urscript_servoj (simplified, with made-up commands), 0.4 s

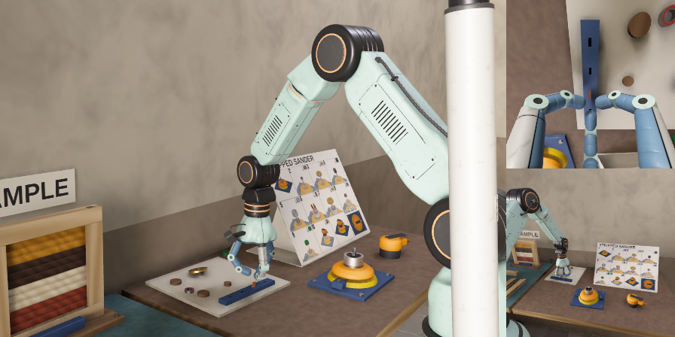R joints 12 32 105 2 36 21, 468 -104 894, 0 -1 -100, 82 -57 1, 16, tips 0 -16 133, 14 8 133, -14 8 132. Torso joints 288. Base. Camera -204 850 1365, 57 -80 -18, -81 -59 3
servoj([0.2084, 0.5619, 1.8284, 0.0315, 0.6280, 0.3733])
rq_move(225)
set_thumb([0.000, -0.016, 0.133])
set_index([0.014, 0.008, 0.133])
set_middle([-0.014, 0.008, 0.132])
set_torso([0.288])
set_base([0.000, 0.000, 0.0000])

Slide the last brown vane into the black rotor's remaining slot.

servoj([0.2111, 0.5798, 1.8284, 0.0346, 0.6098, 0.3694])
rq_move(226)
set_index([0.013, 0.008, 0.133])
set_base([0.000, 0.000, 0.0001])
